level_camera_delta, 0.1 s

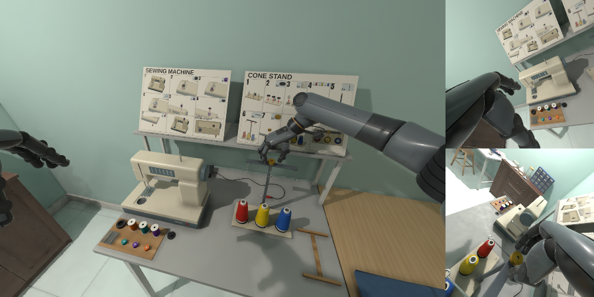R 194 407 530, 0 100 1, -100 0 7, 37, tips 17 20 123, 26 73 125, 6 73 124, -13 40 66. L -315 210 204, 4 100 6, 13 5 -99, 96, tips 17 13 122, 29 -106 123, 6 -107 125, -18 -107 121. Base. Head -3 34. Camera 729, 0 56 83, 100 0 0

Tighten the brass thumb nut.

R499502500499458500499t500501500i500499500m500500500r500500500 L499500500500500500500 B500500500
